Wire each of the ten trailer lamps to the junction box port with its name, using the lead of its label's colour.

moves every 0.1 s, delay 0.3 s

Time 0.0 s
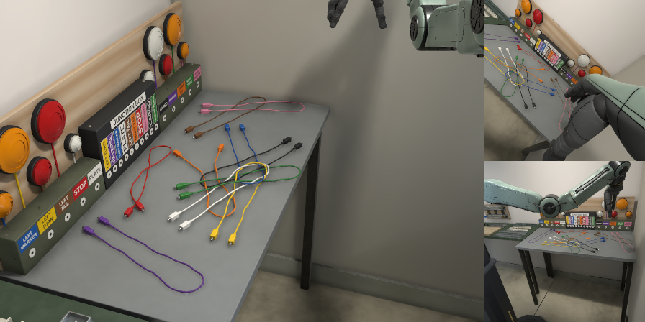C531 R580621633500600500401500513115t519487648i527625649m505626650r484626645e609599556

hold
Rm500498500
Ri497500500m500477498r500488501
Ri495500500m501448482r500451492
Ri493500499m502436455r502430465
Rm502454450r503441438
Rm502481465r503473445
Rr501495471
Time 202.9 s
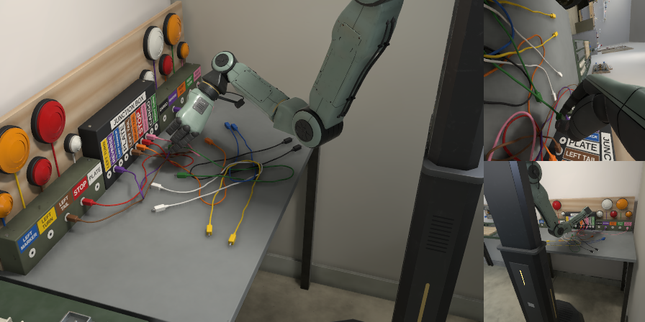C531 R450691588437577510485500401001t520542648i522570650m508554576r486552567e545657550

R490503548500509500500t500512497i502486496
R489510545500506500500t500513496i502485495
R490516537501501500500t500515495i502483494
R491520531501498500500
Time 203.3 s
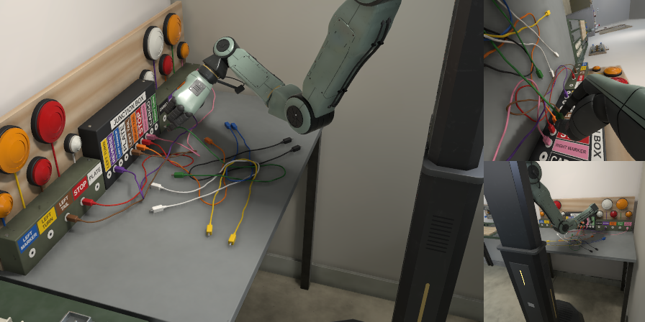C531 R447687609439577520468499405001t521542648i522570650m508554576r486552567e541653559

R492521525501497500500t500516495i503482494
R492520520501497500500
R494516513501498500500
R495510506500499500500
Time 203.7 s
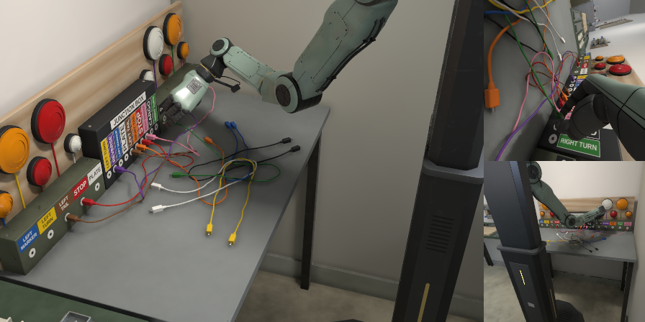C531 R443694625439577520468499405000t521543648i521570650m508554576r486552567e534645572

R497505502
hold
R500501500
hold
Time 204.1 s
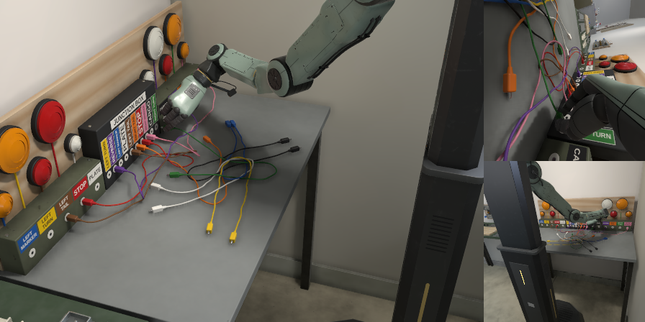C531 R441701630438577518471499404000t521543648i521571650m508554576r486552567e529637580

hold
hold
R497500501501498500500
R495500502501496501500
R493500503501496502500
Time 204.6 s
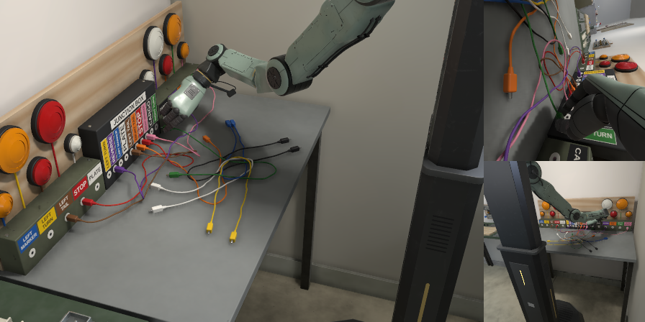C531 R440701630439577519470499404000t521543648i521570650m508554576r486552567e529637581

R492500503501496501500i503481493
R493500502
R495499502
R497500501
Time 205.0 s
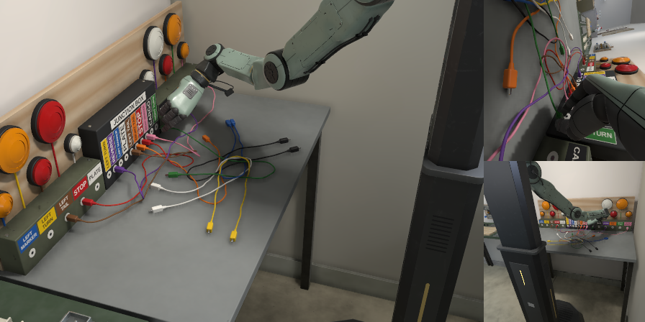C531 R439701631437575517475500403000t521543648i521571650m508554576r486552567e527634584

R497500501
R496500501
R495500501
hold
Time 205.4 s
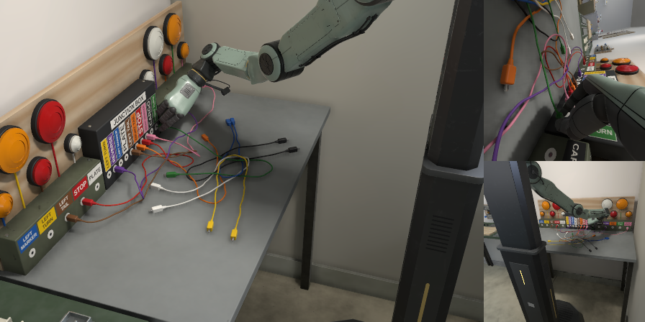C531 R437701632436576516477501403000t521543648i521570650m508554576r486552567e524630587

R497500500500500501500t498515495
hold
hold
R497500500t498518494i504479492
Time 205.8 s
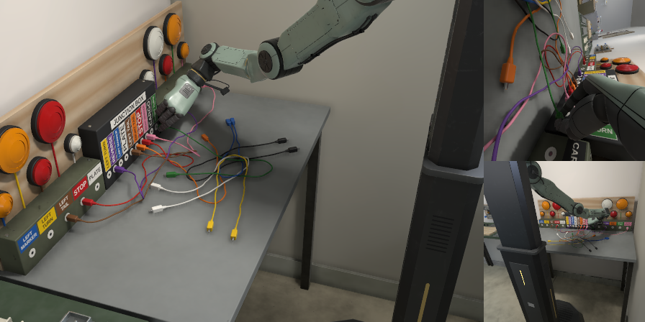C531 R436701632437576516477501403000t522543648i521570650m508554576r486552567e523628587

Rt498519493i504477491
R496500499t498520493
R495501499i504477490
R494501500
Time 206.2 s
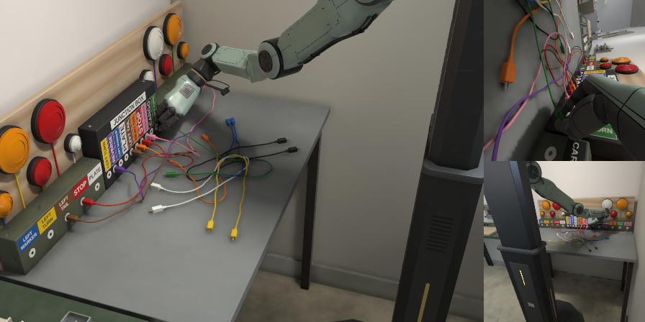C531 R436701632436575516477500403000t522543648i521570650m508554576r486552567e523628588

R493500501
R493500501
R493500501
R492500501
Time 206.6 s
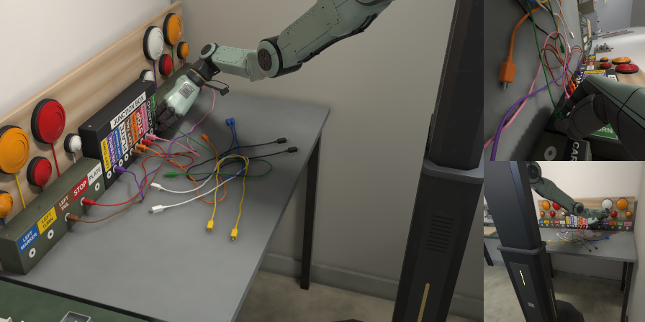C531 R435701632436575516477500403000t522543648i522569650m508554576r486552567e522627588

R491500501
Rt496520493
R492500502
hold
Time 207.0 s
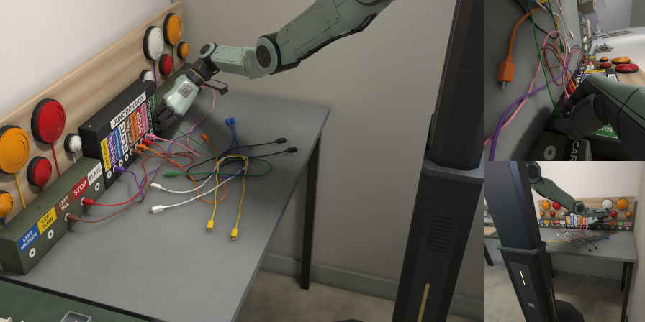C531 R435701632436575515477500403000t523543648i522569650m508554576r486552567e521625589

hold
R498500500t495519493i504478491
R502500499t496514495i503484494
R502499499t499505498i501494498
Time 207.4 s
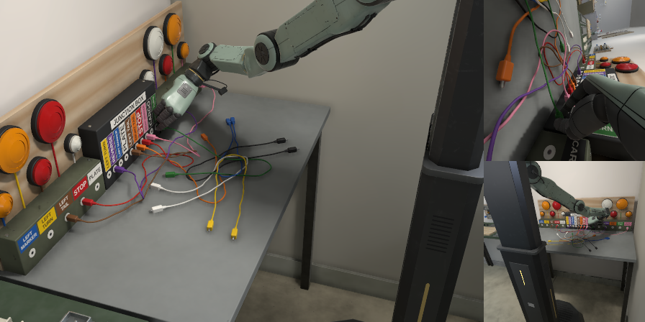C531 R434701632436576515477500403000t523543648i522570650m508554576r486552567e521624590

Rt501500500i499500500
R501498499t501500500
R501497499t500499500i500501500
R501495499
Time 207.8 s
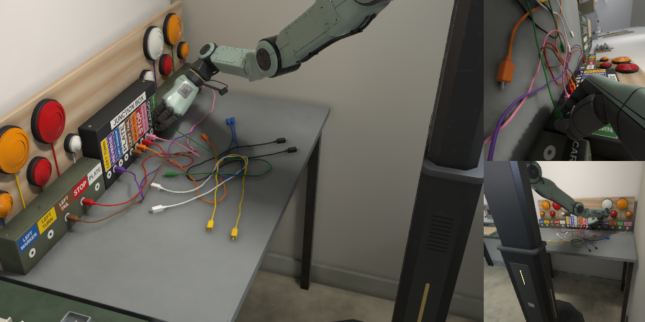C531 R435701632436575516477500403000t523542648i522570650m508554576r486552567e522627588

R502493499i500501499
R504492499
R505492499t499499500i500502500m500500502r500499503
R510490497t498495500i500504500m500497505r500497507
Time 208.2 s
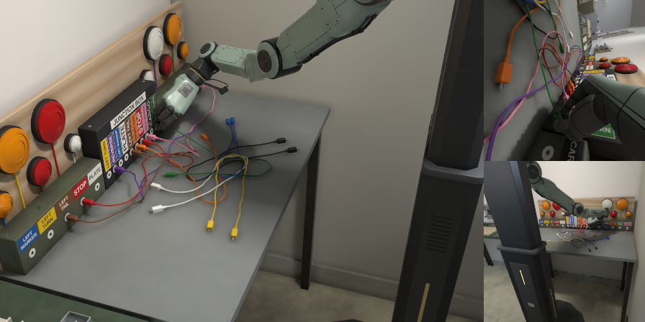C531 R435700632436575516477500403003t523540648i521572650m508554576r486552567e523628587

R516486495500501500500t497495500i499504500m500499508r500497509
R519485494500504499500i499503500m500500505r500498508
R518487494499508498500m500500503r500500505
R513492494499511497500m500500503r500500503
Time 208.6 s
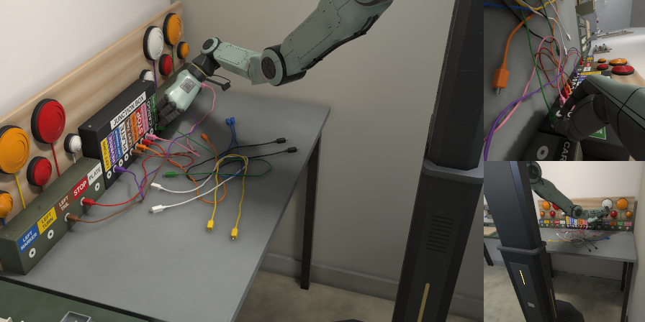C531 R438696631436575516477501403005t522539648i521574650m508553578r487550570e526633584

R508496495498514496500
R504498497498515496500m499500503r500500501
R502498498498516496500t499500500m499500503
R502499498498516496500
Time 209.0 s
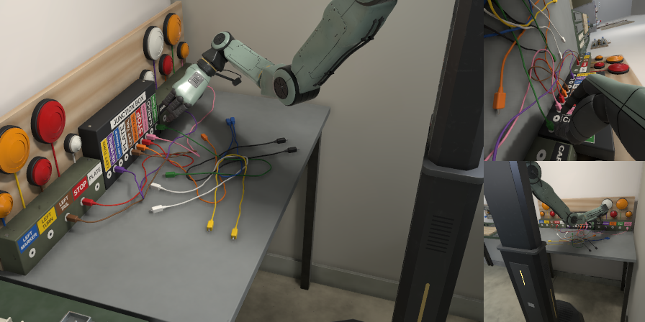C531 R445691629440577522466501406009t520536648i521577650m509552584r487548578e534643575

R503499497497516496500m500501502
R503499498497516497500m500501502
R502499498498516497500
R502500498497516496500
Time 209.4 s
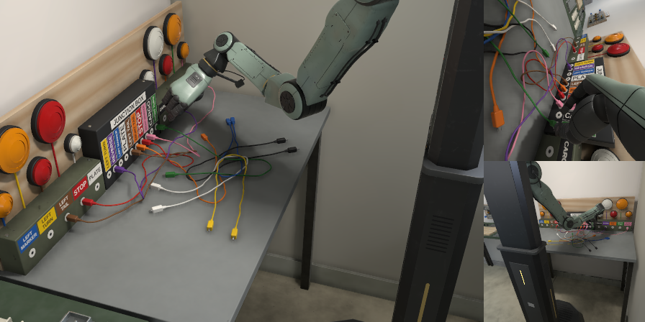C531 R447690628452582532445501417010t520536648i521577650m508552588r487548579e537648568

R502499498497516497500
R502499498497516497500
R503499499496516497500
R503499499496516498500
